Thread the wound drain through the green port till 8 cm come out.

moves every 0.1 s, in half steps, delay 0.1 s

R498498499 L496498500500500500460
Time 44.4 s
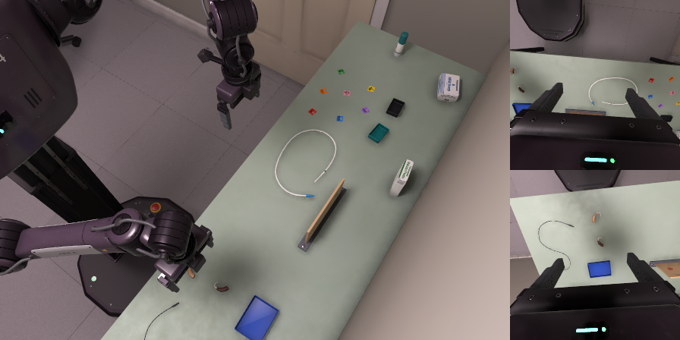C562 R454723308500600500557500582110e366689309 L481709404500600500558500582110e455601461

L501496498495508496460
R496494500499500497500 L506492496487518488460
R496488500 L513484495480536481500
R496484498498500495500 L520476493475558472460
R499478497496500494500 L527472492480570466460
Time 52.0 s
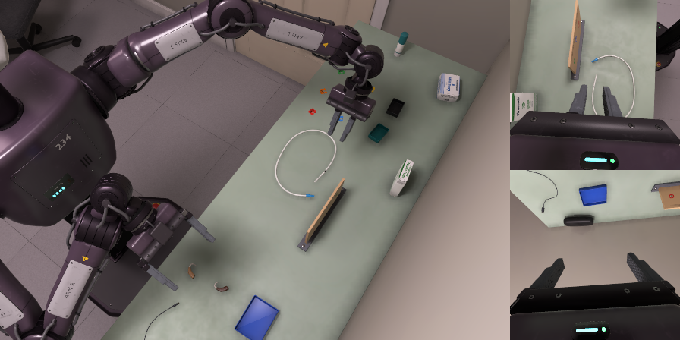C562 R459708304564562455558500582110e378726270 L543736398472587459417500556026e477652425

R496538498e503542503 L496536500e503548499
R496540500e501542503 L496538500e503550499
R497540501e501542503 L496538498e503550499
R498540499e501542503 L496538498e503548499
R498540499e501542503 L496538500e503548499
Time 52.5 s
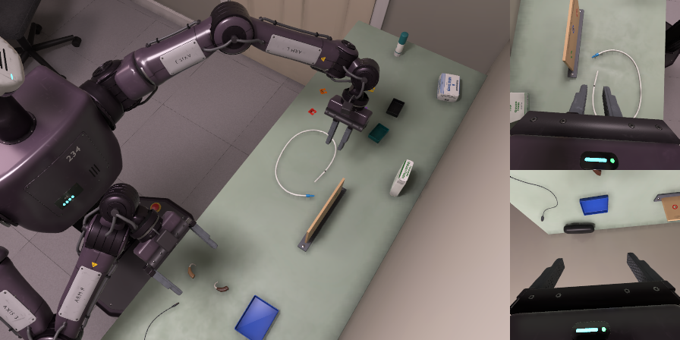C562 R459719304564562455558500582110e379738270 L543748398472587459417500556026e477663425

R496540498e500540500 L496538500e503548499
R496538500e502540501 L496538500e503548499
R496540500e501542503 L496540498e503550499
R498540499e501542503 L496538498e503548499
R498538499e501540503 L496536500e503546499
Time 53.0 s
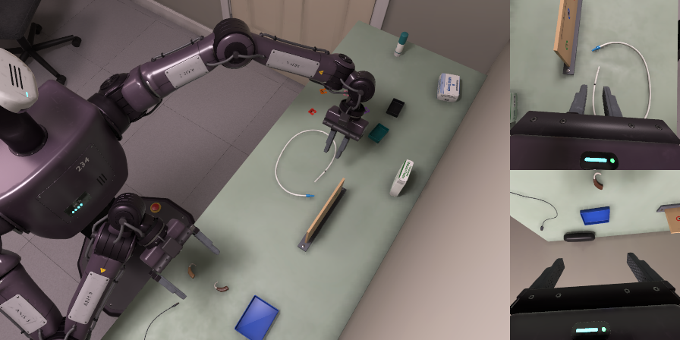C562 R459731304564562455558500582110e378749270 L543759398472587459417500556026e477675425

R498538499e501540503 L496536500e503546499
R496538500e501540503 L496538500e503548499
R496536498e503540503 L496534498e503546499
R498530499e507540505 L496528498e500542500
R498522499e508534506 L496520498e500536500
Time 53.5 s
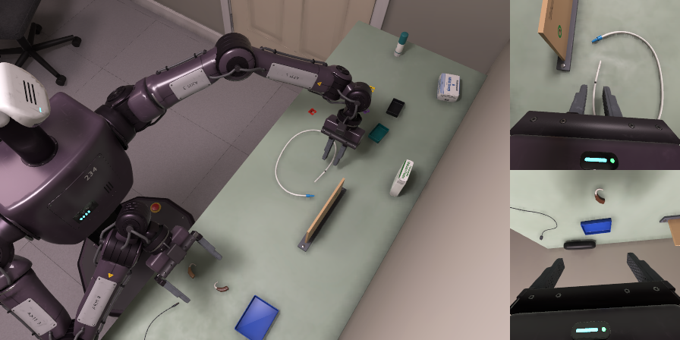C562 R459741304564562455558500582110e379760271 L543769398472587459417500556026e477685425

R497516501e505522504 L496514500e503528499
R497510501e501512503 L496508498e503518499
R500510496
hold
R498504495
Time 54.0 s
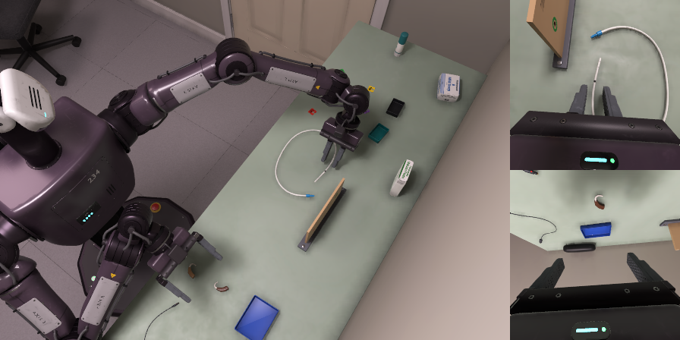C562 R458743305564562455558500582110e379763271 L543772398472587458417500556026e477688425

L497498497
hold
L497500497
L500512496
L502522496502500501500
L501520498
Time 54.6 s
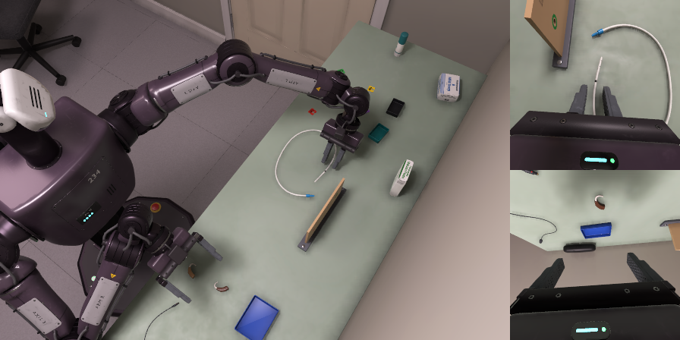C562 R458744305564562455558500582110e379764271 L543775398472587459417500556026e477691424

L499512497500500500474
hold
hold
hold
hold
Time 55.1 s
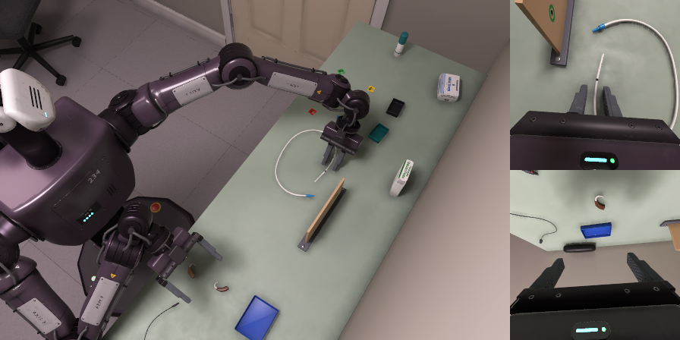C562 R458744305564562455558500582110e379764271 L544776398472587459417500556020e478692424

R500502496
hold
hold
L496500498500498500500
L494494498500488500500
L492486499500476500500
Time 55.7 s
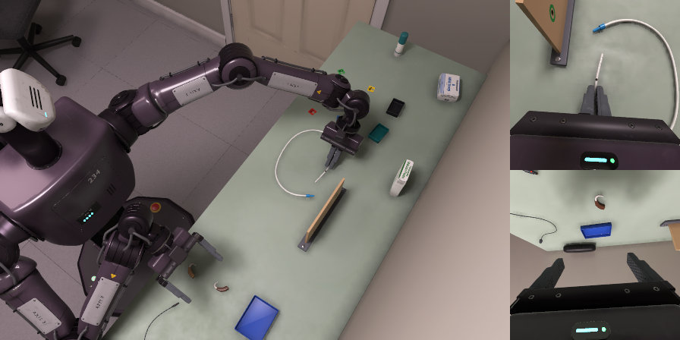C562 R458744305564562455558500582110e379764271 L544776398472586458416500555003e477691425

L488474497496462498500
L486468497494452498500
L483466493494448500500
L481470488496446500500
L481474483496446500500
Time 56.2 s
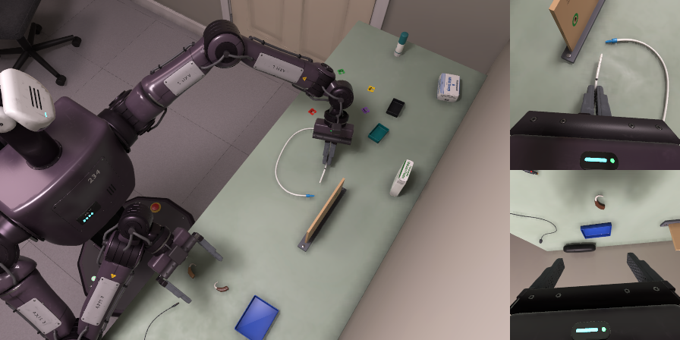C562 R458744305564562455558500582110e379764271 L540769397493584447401502516003e466674433

L480476481496448500500
L481482479496448500500
L482486475494446498500e455470525
L483490473494446498500e455482536
L483492473496448500500e461496542
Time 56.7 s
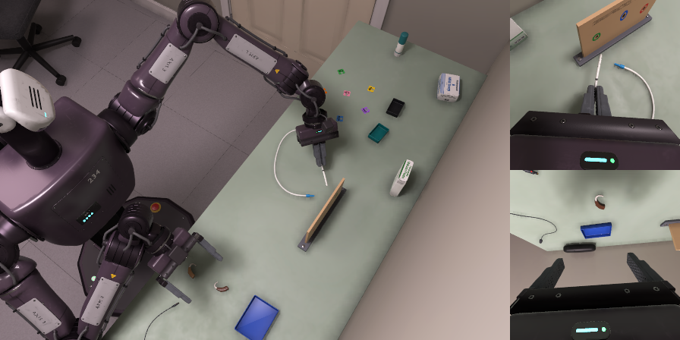C562 R458744305564562455558500582110e379764271 L535765392523581446407502464003e453663440

R499502497 L485494474496456500500e471504538
L488496478496464498500e483502521
L493498486498474499500
L495498491500484500500
L497498492
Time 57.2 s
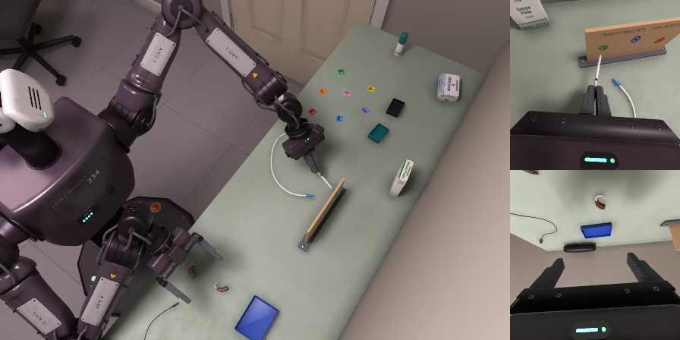C562 R458744304564562455558500582110e379764271 L532764387540579455425500434003e448663445

hold
L499498497500500500500
hold
L500500496
L501500487
L502498479498500499500
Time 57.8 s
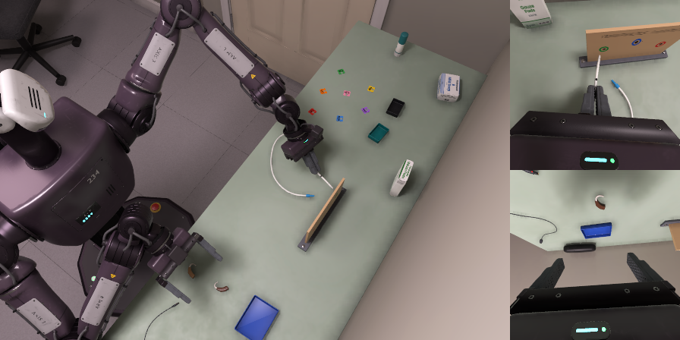C562 R458744305564562455558500582110e379764271 L532764386541579455426500432003e448663445

L504498480
L503500486
L505500489
L507498488
L511500485
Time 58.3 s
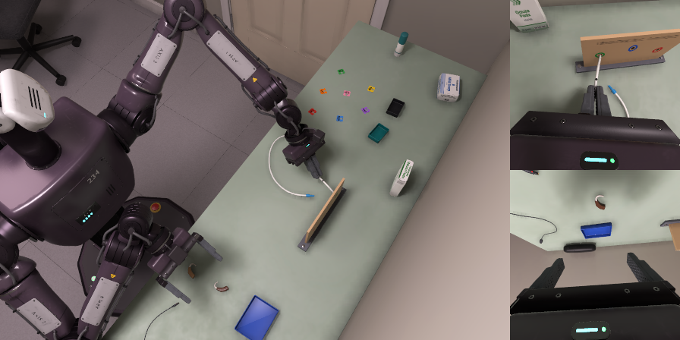C562 R458744305564562455558500582110e379764271 L533763383541579454426500433003e451664444

L511502483
L505500487
hold
hold
hold
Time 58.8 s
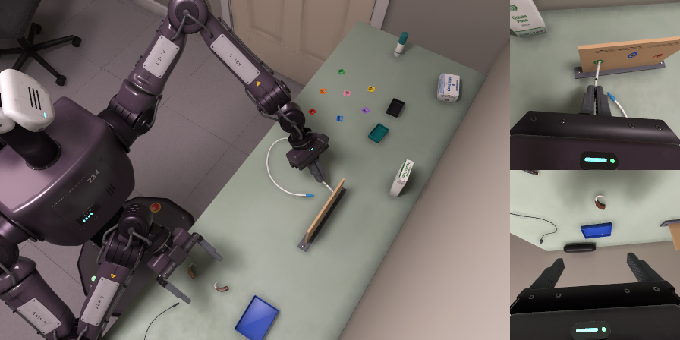C562 R458744305564562455558500582110e379764271 L535764380541579454426500432003e452664442

hold
L501500498
L503500497
L504500495
hold
hold
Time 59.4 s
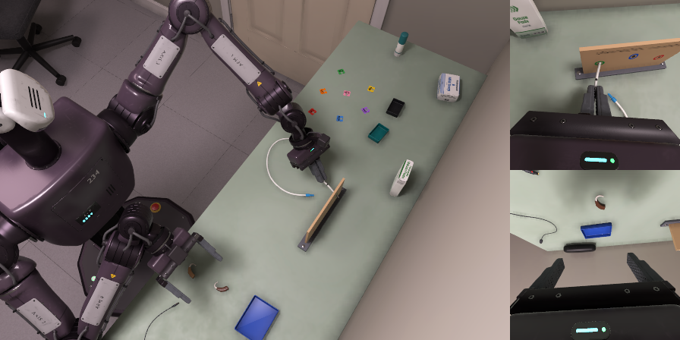C562 R458744305564562455558500582110e379764271 L536764380541579455426500432003e453665442

L503498493506508502500
L507496488508514506500e513504488
L511494483510516506500e519512491
L515496480508516506500
L516498476505510504500
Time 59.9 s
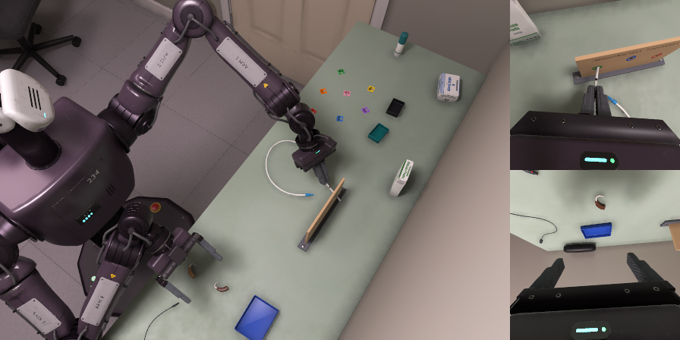C562 R458744305564562455558500582110e379764271 L539763377532583456419500442003e457666439

L514498477
L509498482
L506500485500500500511
hold
hold
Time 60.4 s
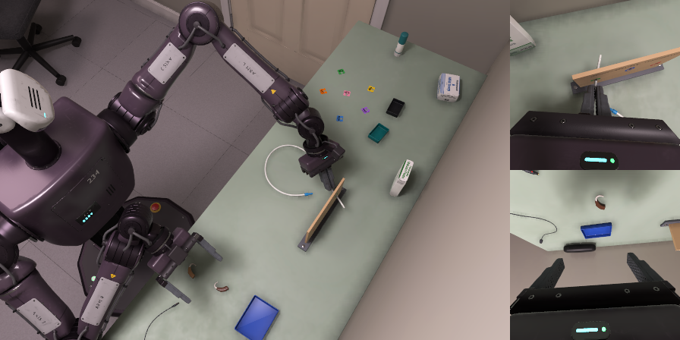C562 R458744305564562455558500582110e379764271 L541763373531584456418500443003e460667435

hold
hold
hold
L498496499502500501519
L492480503507494505500e493492501
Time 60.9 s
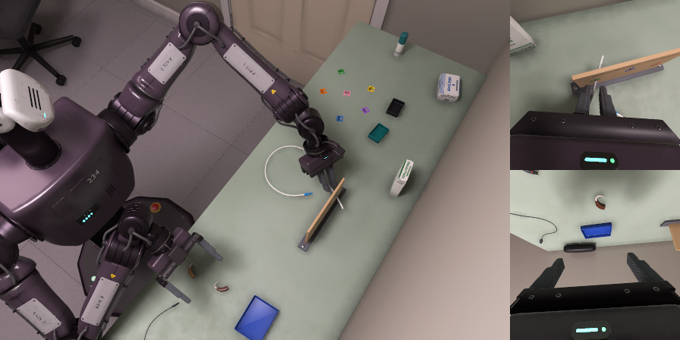C562 R458744305564562455558500582110e379764271 L541763373531584456418500443028e459666435

L486464507513486512500e487486501
L486448503514484512500e486484497
L493438495514484512520e495486487
L504442484515484515500e510492470
L516454476515482515500e525498450
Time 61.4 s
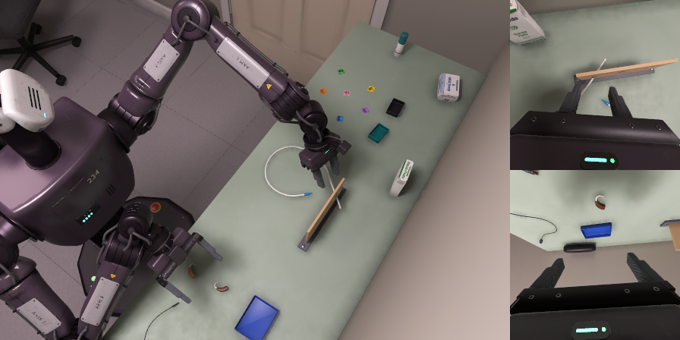C562 R458744305564562455558500582110e379764271 L539749374526592471427499432053e458663432

L530470465515482515500e538508429
L537488457514484512500e547518413
L536508459513488512500e544528414
L536516461511490509500e546546424
L532526465510490506500e553568440
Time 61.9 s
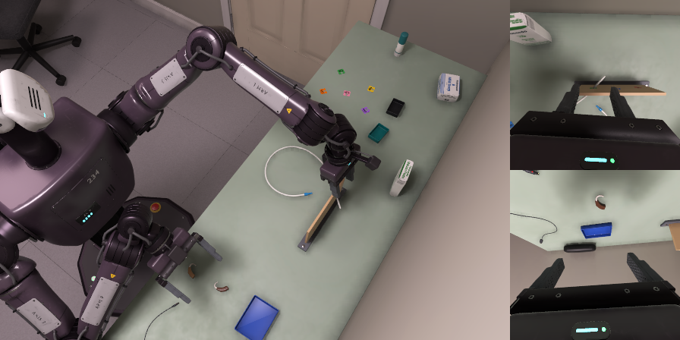C562 R458743304564562455558500582110e379764271 L549747364517597486438500422053e469669410

L515548480507492505500e541562474
L501564492
L497566497
L496562498
L496546500
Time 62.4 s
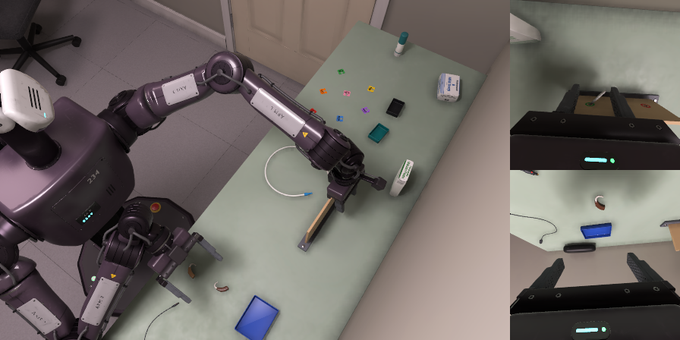C562 R458744305564562455558500582110e379764271 L551763361516598489440501420053e476681408

L496528498
L499512497
hold
hold
L499500497500500500460
L499500497500500500460
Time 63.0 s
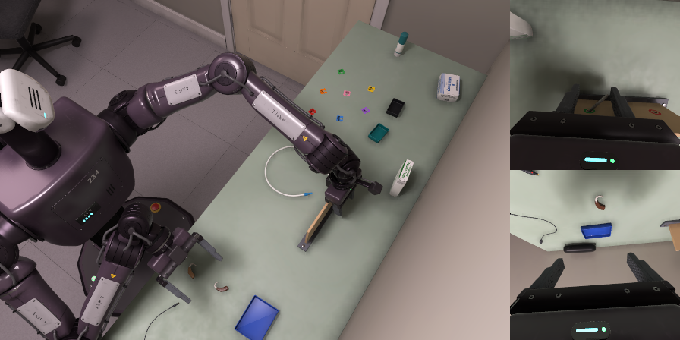C562 R458744305564562455558500582110e379764271 L550767362516598489440501420053e477682409

L499500497500500500460
L499500497500500500460
L499500497500500500468
hold
hold
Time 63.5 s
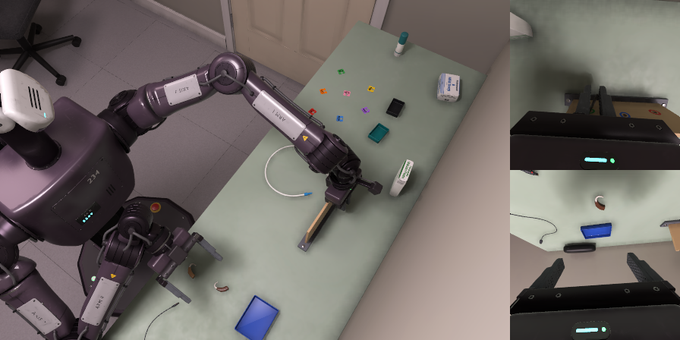C562 R458744305564562455558500582110e379764271 L550767362516598489440500420006e477682409

hold
hold
L500500494500504500500
L505500489499508497500
L508502480495512496500
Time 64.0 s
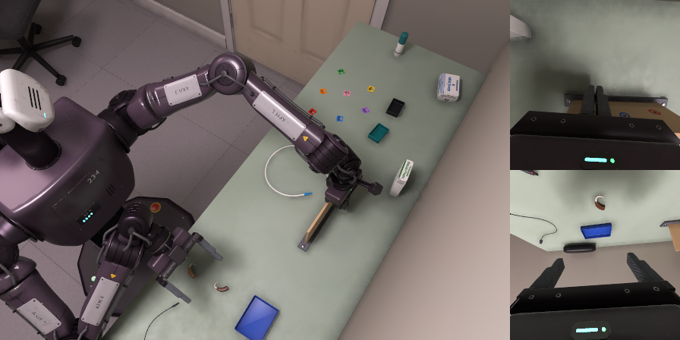C562 R458744305564562455558500582110e379764271 L551767361516598488438500422003e477682409

L512506475493518495500
L516506472492520492500
L515506469492520492500
L515506469492522492500
L515506469492522492500
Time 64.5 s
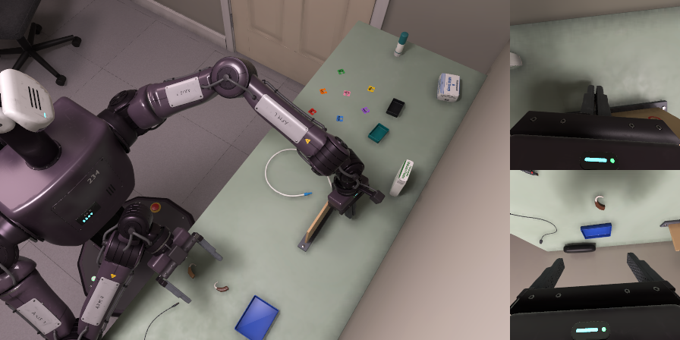C562 R458744305564562455558500582110e379764271 L555769353518596478424499435003e478685408

L512504475493518495500
L508502480495512496500
L505502487497508497500
L500500494
hold
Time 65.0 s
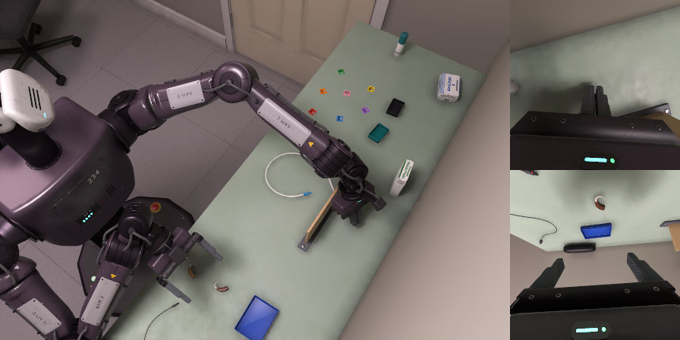C562 R458744305564562455558500582110e379764271 L557770349519594472417500444003e479686407

hold
L499500497500500500523
hold
hold
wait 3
L499498497500500500518
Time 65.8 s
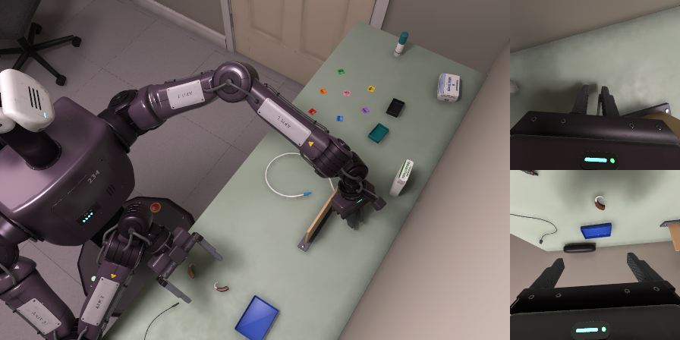C562 R458744305564562455558500582110e379764271 L557770349519594471417499444026e479686407

L499488497
L499472497
L496450498
L496432500
L493422501e487472499
